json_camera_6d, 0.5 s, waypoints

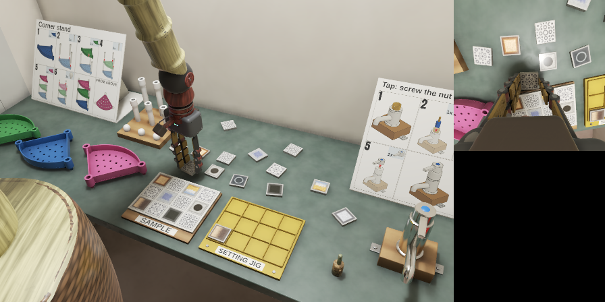R -104 33 1102, 6 76 64, 79 36 -50, 43. Camera 773, -6 -77 -64
{"arm": {"position": [-0.104, 0.033, 1.102], "rotation": [0.608, -0.540, 0.582, 0.792, 0.356, -0.496], "gripper": 0.043}}

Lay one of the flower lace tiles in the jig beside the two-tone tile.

{"arm": {"position": [-0.024, 0.107, 0.983], "rotation": [0.497, -0.576, 0.648, 0.865, 0.278, -0.417], "gripper": 0.039}}
